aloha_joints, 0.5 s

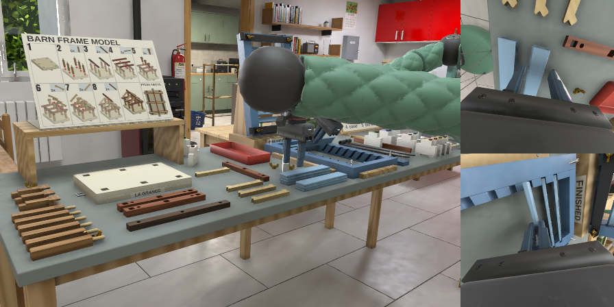R joints 110 22 -116 107 -114 65 2, 823 35 76, 57 0 -82, 82 1 57, 7. L joints 109 65 -110 122 95 -83 -34, 645 331 69, 0 0 -100, 100 1 0, 46. Torso joints 536. Base. Camera -176 1186 364, 78 -58 -23, -59 -80 3
[1.894, 1.128, -1.916, 2.126, 1.652, -1.452, -0.589, 0.42, 1.925, 0.389, -2.019, 1.860, -1.997, 1.133, 0.042, 0.06, 0.536, 0.000, 0.000, 0.000]

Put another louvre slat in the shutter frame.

[1.887, 1.129, -1.917, 2.123, 1.646, -1.448, -0.591, 0.42, 1.917, 0.386, -2.021, 1.847, -2.001, 1.128, 0.038, 0.00, 0.536, 0.000, 0.000, -0.001]
